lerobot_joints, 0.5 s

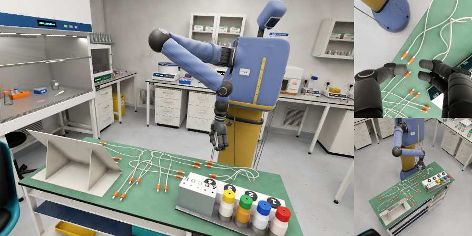R joints 103 30 -124 128 -60 -8 141, 547 -114 143, -1 2 -100, 75 66 1, 24, tips 0 -24 159, 15 22 160, -15 22 160. Torso joints 916. Base. Camera 1546 7 718, -86 -33 -38, -38 92 6
{"j1.pos": 102.5, "j2.pos": 30.3, "j3.pos": -124.0, "j4.pos": 128.3, "j5.pos": -60.3, "j6.pos": -7.7, "j7.pos": 141.5, "grip.pos": 16, "thumb_x.pos": 0.0, "thumb_y.pos": -24.0, "thumb_z.pos": 158.9, "index_x.pos": 15.2, "index_y.pos": 22.1, "index_z.pos": 160.4, "middle_x.pos": -15.2, "middle_y.pos": 22.1, "middle_z.pos": 160.4, "t1.pos": 915.7, "forward.pos": 0.0, "left.pos": 0.0, "turn_left.pos": 0.0}

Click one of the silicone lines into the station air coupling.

{"j1.pos": 95.0, "j2.pos": 35.3, "j3.pos": -123.3, "j4.pos": 128.0, "j5.pos": -62.7, "j6.pos": -14.6, "j7.pos": 162.9, "grip.pos": 16, "thumb_x.pos": 0.0, "thumb_y.pos": -24.0, "thumb_z.pos": 158.8, "index_x.pos": 15.2, "index_y.pos": 22.1, "index_z.pos": 160.6, "middle_x.pos": -15.2, "middle_y.pos": 22.1, "middle_z.pos": 160.6, "t1.pos": 908.1, "forward.pos": 0.0, "left.pos": 0.1, "turn_left.pos": 0.0}
